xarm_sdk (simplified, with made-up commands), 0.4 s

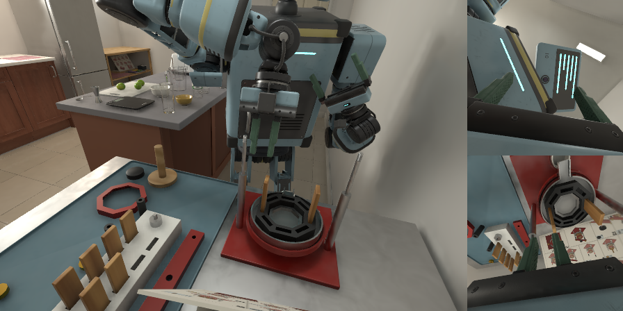R 431 -117 1108, 30 -11 -95, 35 94 0, 26. L 193 114 1234, -18 -58 79, 57 59 56, 110. Base. Camera 850 -213 1337, -86 7 -50, 7 100 3
right.set_servo_cartesian([430.7, -116.9, 1107.8, 179.9, 18.9, 159.3])
right.set_gripper_position(198)
left.set_servo_cartesian([193.1, 113.5, 1234.5, 35.4, 13.2, -34.8])
left.set_gripper_position(850)
base.move(0.0, 0.0, 0.0)

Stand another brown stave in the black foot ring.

right.set_servo_cartesian([409.6, -206.4, 1123.8, 180.0, 14.9, 158.9])
left.set_servo_cartesian([193.1, 112.6, 1234.0, 35.4, 13.3, -34.8])
base.move(-0.1, -0.2, 0.0)
